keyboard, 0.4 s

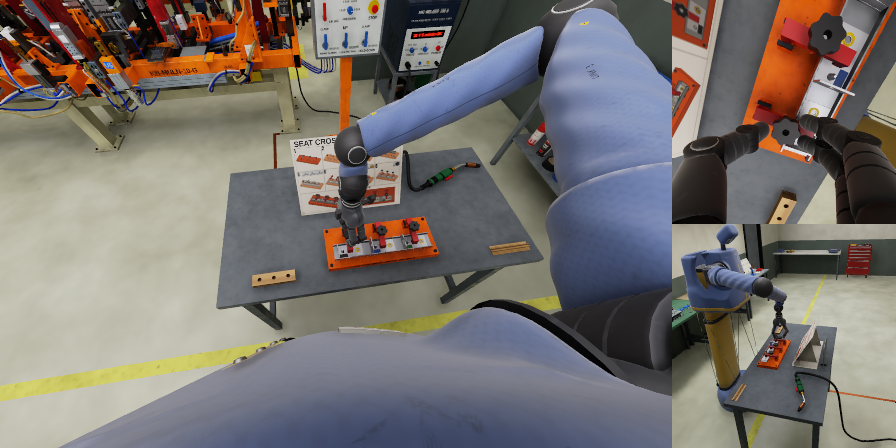R 42 736 420, 0 100 0, 44 0 -90, 38, tips 0 -31 177, 15 29 178, -15 29 178. Base. Head -8 58. Camera 841, 0 85 52, 100 0 0

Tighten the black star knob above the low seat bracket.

> a2 s1 q42
